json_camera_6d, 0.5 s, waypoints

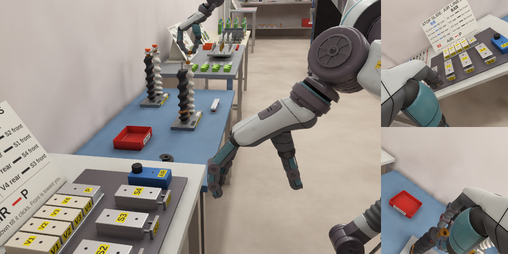R -5 -352 1490, 4 92 40, -99 -2 13, 13, tips 21 39 153, 33 72 154, 9 72 154. L 120 101 595, 4 92 40, 100 -3 -2, 119, tips 22 14 152, 30 -130 154, 6 -130 154. Base. Camera 664, -4 -92 -40
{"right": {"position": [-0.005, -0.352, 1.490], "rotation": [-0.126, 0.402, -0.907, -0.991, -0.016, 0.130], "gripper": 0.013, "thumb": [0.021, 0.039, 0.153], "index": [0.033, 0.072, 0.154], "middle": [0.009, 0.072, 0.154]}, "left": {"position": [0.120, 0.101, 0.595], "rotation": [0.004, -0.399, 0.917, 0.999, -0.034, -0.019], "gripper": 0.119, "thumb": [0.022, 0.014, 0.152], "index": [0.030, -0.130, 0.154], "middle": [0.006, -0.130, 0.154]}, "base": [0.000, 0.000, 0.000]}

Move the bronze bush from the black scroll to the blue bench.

{"right": {"position": [0.055, -0.259, 1.486], "rotation": [-0.125, 0.400, -0.908, -0.991, -0.011, 0.131], "gripper": 0.000, "thumb": [0.021, 0.050, 0.150], "index": [0.033, 0.067, 0.153], "middle": [0.009, 0.065, 0.151]}, "left": {"position": [0.120, 0.101, 0.595], "rotation": [0.003, -0.397, 0.918, 0.999, -0.034, -0.018], "gripper": 0.119, "thumb": [0.022, 0.014, 0.152], "index": [0.030, -0.130, 0.154], "middle": [0.006, -0.130, 0.154]}, "base": [0.000, 0.000, 0.000]}
